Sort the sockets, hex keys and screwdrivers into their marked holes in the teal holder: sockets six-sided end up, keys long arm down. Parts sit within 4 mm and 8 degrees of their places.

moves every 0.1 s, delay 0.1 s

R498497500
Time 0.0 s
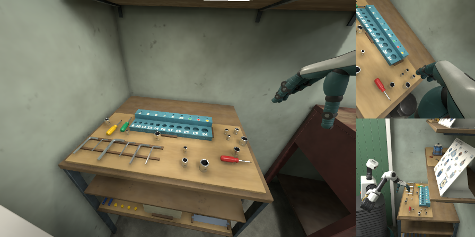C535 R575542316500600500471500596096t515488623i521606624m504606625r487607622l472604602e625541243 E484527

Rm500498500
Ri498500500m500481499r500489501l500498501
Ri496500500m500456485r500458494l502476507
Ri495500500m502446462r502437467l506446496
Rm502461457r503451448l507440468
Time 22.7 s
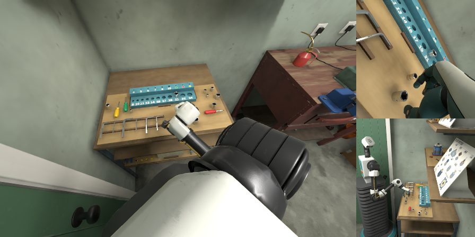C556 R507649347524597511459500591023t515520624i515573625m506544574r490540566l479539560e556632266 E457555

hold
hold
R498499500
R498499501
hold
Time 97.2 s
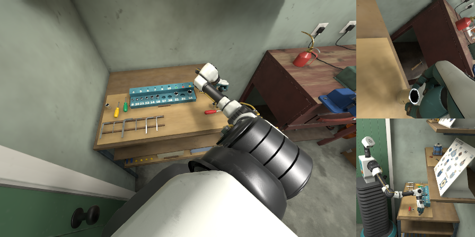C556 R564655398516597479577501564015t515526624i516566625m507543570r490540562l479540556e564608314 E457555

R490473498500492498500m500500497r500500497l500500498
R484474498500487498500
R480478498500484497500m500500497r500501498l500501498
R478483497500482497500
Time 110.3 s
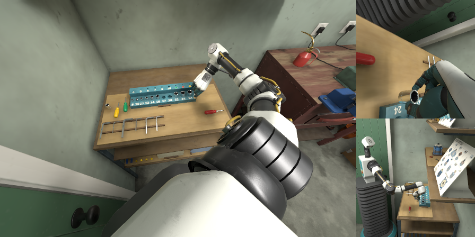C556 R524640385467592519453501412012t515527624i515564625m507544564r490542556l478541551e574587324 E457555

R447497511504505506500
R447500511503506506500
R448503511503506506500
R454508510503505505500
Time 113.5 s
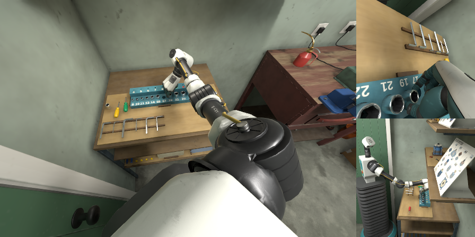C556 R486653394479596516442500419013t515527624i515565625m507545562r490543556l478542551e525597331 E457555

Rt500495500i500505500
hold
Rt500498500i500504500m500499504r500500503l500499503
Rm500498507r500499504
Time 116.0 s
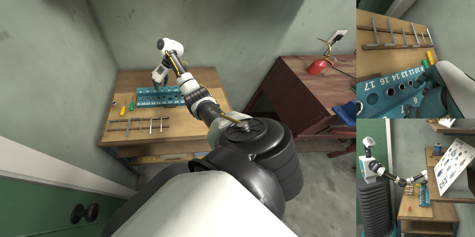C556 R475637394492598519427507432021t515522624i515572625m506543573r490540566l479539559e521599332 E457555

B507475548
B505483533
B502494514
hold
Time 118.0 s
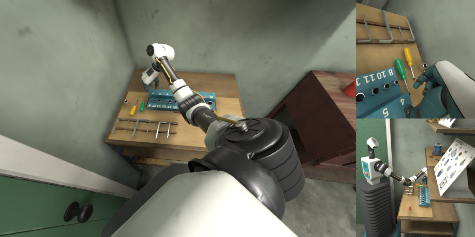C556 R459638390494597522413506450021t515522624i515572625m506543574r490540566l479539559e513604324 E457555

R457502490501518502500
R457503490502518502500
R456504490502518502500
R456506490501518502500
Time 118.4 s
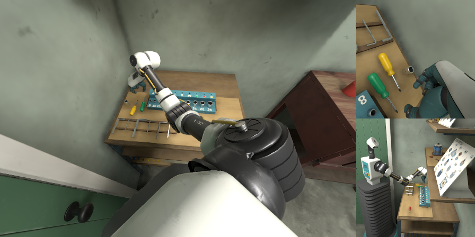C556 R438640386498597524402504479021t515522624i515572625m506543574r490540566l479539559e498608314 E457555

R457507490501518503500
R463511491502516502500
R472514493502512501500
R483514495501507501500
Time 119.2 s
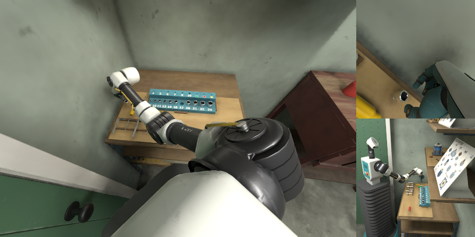C556 R419649382502597526400500508021t515522624i515572625m506543574r490540566l479539559e487608306 E457555

hold
R499503497
R499508497
R499511498
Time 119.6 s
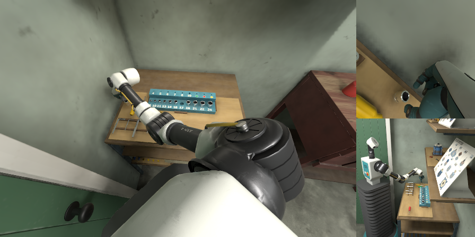C556 R418651382502597526400500507021t515522624i515572625m506543574r490540566l479539559e487608305 E457555

R499511498
R500509498
R500507498
hold
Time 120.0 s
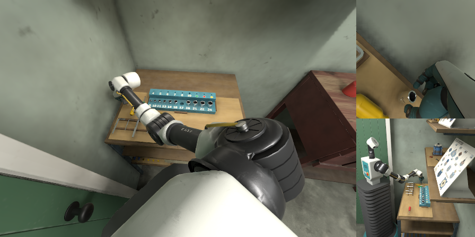C556 R418655382502597526400500507021t515522624i515572625m506543574r490540566l479539559e487608305 E457555

R500500499
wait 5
R501498499
hold
hold
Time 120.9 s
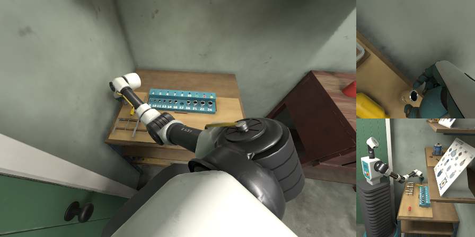C556 R418656382502597526400500507021t515522624i515572625m506543574r490540566l479539559e487608305 E457555

hold
Rt500504500i500495500
hold
Rt500504500i500495500
Rt500503500i500495500
Rt500503500i500495500
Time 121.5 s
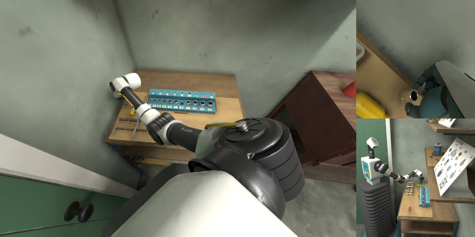C556 R419656382502597526400500507015t515526624i515568625m506543574r490540566l479539559e487608305 E457555

Rt500503500i500495500m500500501
Rt500504500i500499500
Rt500503500i500496499
Rt500507498i501491497m500500497r500501498l500500498
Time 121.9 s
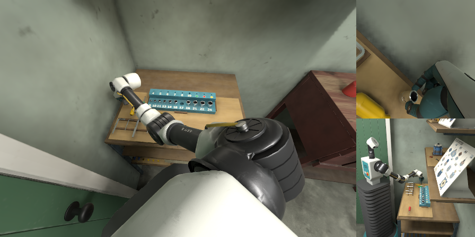C556 R418656382502597526400500507012t515528624i515564626m506543574r490540566l479539559e487608305 E457555

Rt501509497i502488496r500500497
R500494498m500500497r500500497l501500497
R501485498500501500500t501511497m500500497r500500497
R509477498501503500500i501490498m500500497r500500497l501500498
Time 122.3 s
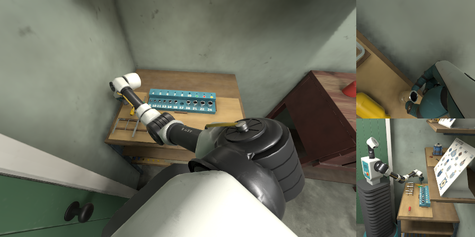C556 R419656382502597526400500507010t515528624i516562625m506543571r490540563l479540557e487608305 E457555

R522474496503506499500m500500497r500500497l500500498
R536475495504509497500m500500497r500500497l500500498
R546479495505512497500
R553483495505514497500t500510498m500500497r500501497l500501498
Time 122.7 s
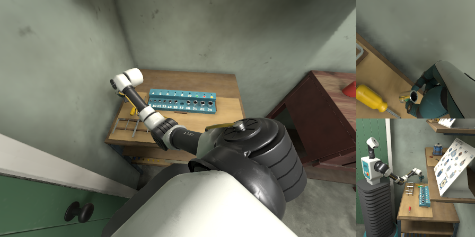C556 R427647381506596529401501515010t516528624i515563626m506544568r490540560l479540554e492614302 E457555

R555487495505515496500
R555489495506515496500m500500497l500501498
R554492496506515496500
R555494496506515496500m500501498r500501499l500501499
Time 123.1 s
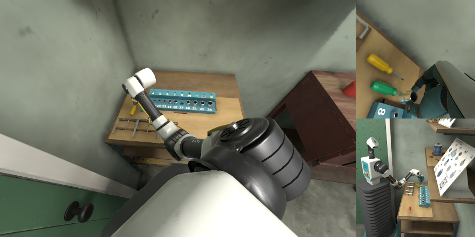C556 R453641380517592535408503538010t515528624i515563626m506544564r490541557l478541552e507626294 E457555

R556495496506515496500
R555497496506515497500
R554499496505514497500m500501500r499502499
R554502496505514496500
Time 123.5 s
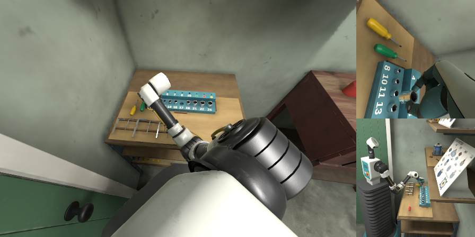C556 R474639379528589537417503556011t515528624i515563626m506545562r490542556l478542551e520630291 E457555

R555504497505515496500
R549508497505513497500
R540512498505511498500
R528514499503508498500
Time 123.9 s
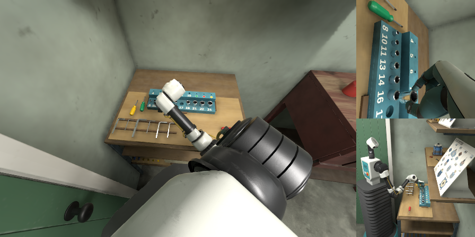C556 R496642379539585537430501571011t515528624i515563626m506545562r490543556l478542551e541631289 E457555

R513515499
R502511500
hold
hold
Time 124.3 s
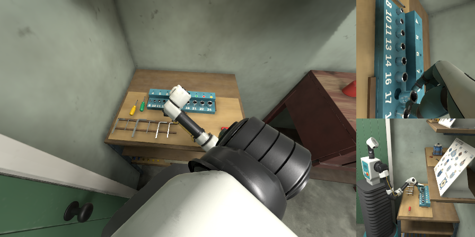C556 R504648379543583536435500576011t515528624i515563626m506545562r490543556l478542551e548631286 E457555

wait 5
R499499500
hold
hold
R499498499
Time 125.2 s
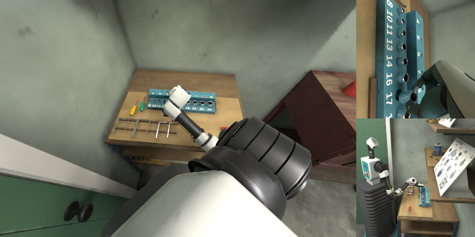C556 R504648379543583536435500576011t515528624i515563626m506545562r490543556l478542551e548631286 E457555

hold
R497500499501500500500
R496502499
R496503499
R497502498
R497501497
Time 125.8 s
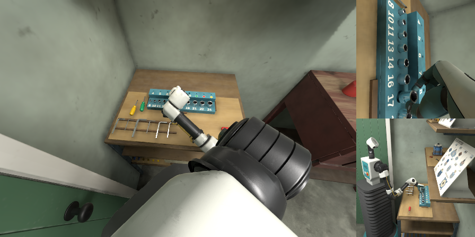C556 R503650379543583537435500576011t515528624i515563626m506545562r490543556l478542551e546632285 E457555

R497500497499500501500
R499500499496500505500
R502499502493500509500
R505499503491500511500
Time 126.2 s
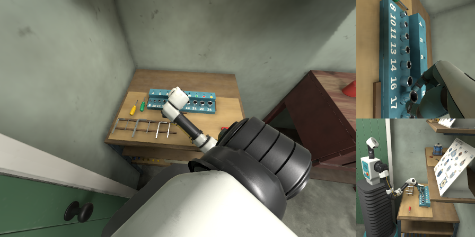C556 R502650378540585535435500576011t515528624i515563626m506545562r490543556l478542551e547631286 E457555

R505499503490500512500
R504500503490500512500
R504501504491500511500
R503503502494500507500
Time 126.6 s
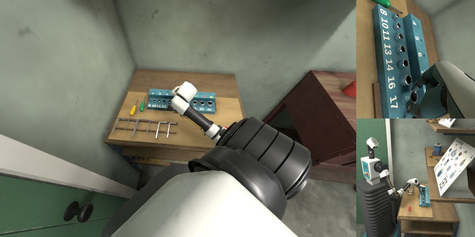C556 R504651379525594522435500576011t515528624i515563626m506545562r490543556l478542551e560624294 E457555

R501503500
R499502499
hold
hold
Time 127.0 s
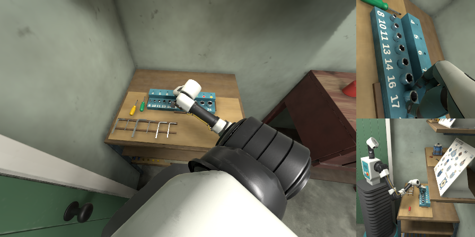C556 R504653380519597517435500576011t515528624i515563626m506545562r490543556l478542551e565620297 E457555

hold
Rt501505499i501495499
Rt500501500i500499500
Rt500498500i500502500
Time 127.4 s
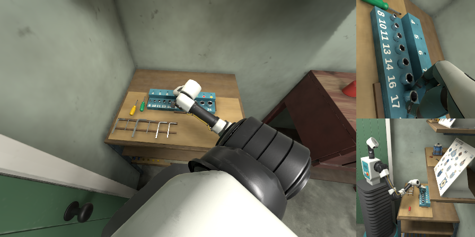C556 R504653380519597517435500576012t515528624i516563626m506545562r490543556l478542551e565620297 E457555

Rt500496500i500504500
Rt500494500i500508500m500500502r500499502l500499501
Ri500506499m500498506r501496503l500500503
Rt500499500m500498507r500499505l500499503
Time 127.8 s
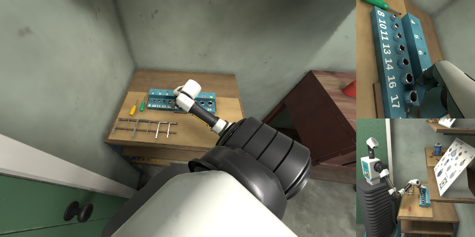C556 R505653380519597517435500576020t515523624i515570626m506545564r490542557l478541552e565620297 E457555

Rm500499507r500499503l501498505
R499495500m500500506r500501505l501498504
R499488500i500499500l500500503
R497481499499500500500r500501503l500500502
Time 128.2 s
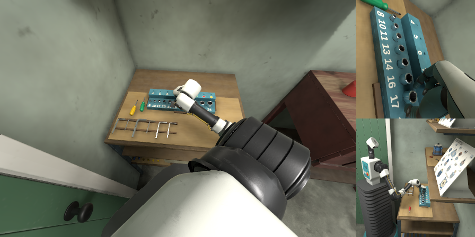C556 R505652380519597517435500576020t515523624i516571625m506543573r490541563l478539557e565620297 E457555

R492477497496499500500r500500502l500500502
R487477496493499501500
R484480496491499501500r500499501l501500501
R485485496491499501500r500499501
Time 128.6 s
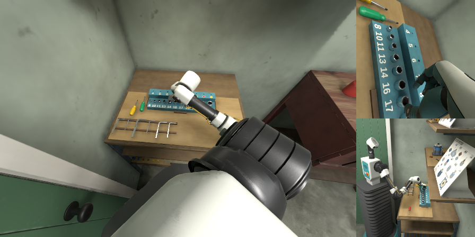C556 R501644379518598510434504575019t515523624i516570625m506543574r490541565l478539559e564618302 E457555

R488490497493499501500
R492494498495500501500
hold
R499498498500500500500
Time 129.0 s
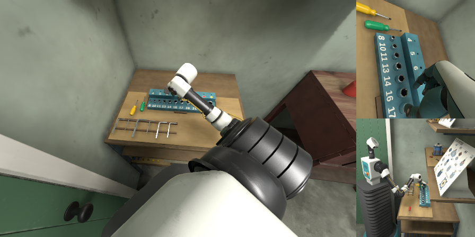C556 R497640378517599501434511574019t515523624i516570625m506543574r490540566l479539560e558618306 E457555

hold
hold
B503500503
B510499512
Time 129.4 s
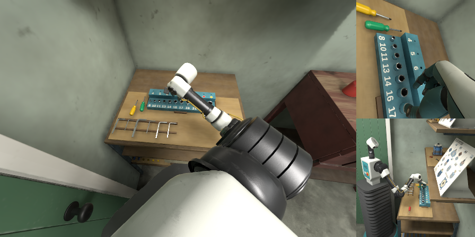C556 R497640377517599501434511574019t515523624i516570625m506543574r490540566l479539560e558618306 E457555

B518499521
B519499521
B512499512
hold
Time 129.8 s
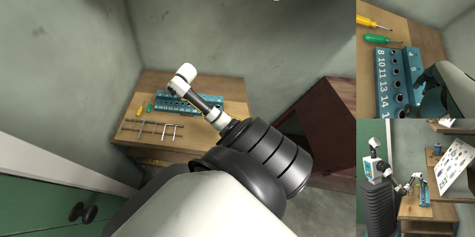C556 R497641377517598501434511574019t515523624i516570625m506543574r490540566l479539560e558618305 E457555

hold
hold
hold
hold
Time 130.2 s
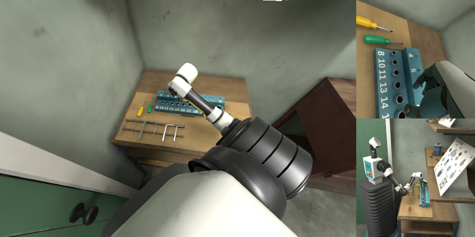C556 R497640377517599502434510574019t515523624i516570625m506543574r490540566l479539560e558618307 E457555

hold
hold
hold
hold
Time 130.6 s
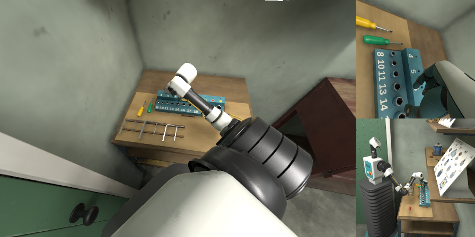C556 R497641377517598501434511574019t515523624i516570625m506543574r490540566l479539560e558618306 E457555

hold
R491499495498498501500t500510500i500492500
R482500491495495502500t500503500i500499500
R472500486492492504500t500508499i500494499m500500498r500500498l500500498
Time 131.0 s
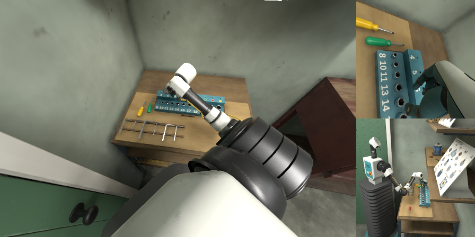C556 R495641376516599500432511572013t515527625i516567625m506543574r490540566l479539560e556619306 E457555

R465501483490491505500t500504500i500496500m500500501r499500500l500499500
R461502481488490505500i500497500m500500501r500500501l500500501
R459502480487489505500t500502500i500498500r500500501l500500501
R458502480487489506500
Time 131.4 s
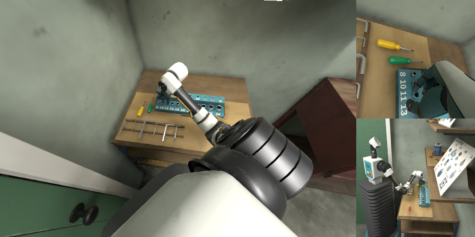C556 R480642368511598486422517560007t515532624i516563625m506543574r490540566l479539560e543623306 E457555

R458503479487489506500t500506498i500495499m500500498r500500498l500500498
R459504479488489506500t500501500i499500500m500501500r500501500l501500500
R458505479488489506500t500504499i500497499m500500499r500500499l500500499
R459506479488489506500t500497501i500500501m500500501r500500501l500500501
